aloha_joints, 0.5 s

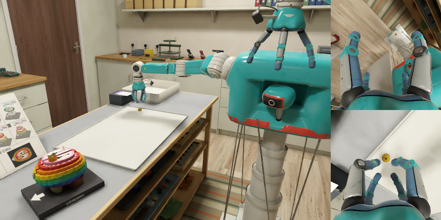R joints -54 57 62 55 -105 89 100, -127 -809 76, -1 0 -100, 100 6 -1, 37, tips 0 -25 123, 25 0 123, 0 25 123, -25 0 123. L joints 123 19 -62 55 -69 114 -20, 418 -18 457, 0 0 -100, 0 -100 0, 126, tips 0 73 123, 73 0 123, 0 -73 123, -73 0 123. Torso joints 414. Base. Camera 1101 -3 550, -84 -42 -35, -45 89 1
[2.153, 0.338, -1.083, 0.956, -1.199, 1.993, -0.345, 1.00, 0.000, 0.073, 0.123, 0.073, 0.000, 0.123, 0.000, -0.073, 0.123, -0.073, 0.000, 0.123, -0.946, 0.992, 1.089, 0.953, -1.840, 1.562, 1.747, 0.29, 0.000, -0.025, 0.123, 0.025, 0.000, 0.123, 0.000, 0.025, 0.123, -0.025, 0.000, 0.123, 0.414, 0.000, 0.000, 0.000]

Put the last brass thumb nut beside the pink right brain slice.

[2.153, 0.337, -1.083, 0.955, -1.199, 1.993, -0.345, 1.00, 0.000, 0.073, 0.123, 0.073, 0.000, 0.123, 0.000, -0.073, 0.123, -0.073, 0.000, 0.123, -0.850, 0.966, 0.990, 0.869, -1.874, 1.468, 1.703, 0.29, 0.000, -0.025, 0.123, 0.025, 0.000, 0.123, 0.000, 0.025, 0.123, -0.025, 0.000, 0.123, 0.414, 0.000, 0.000, 0.000]
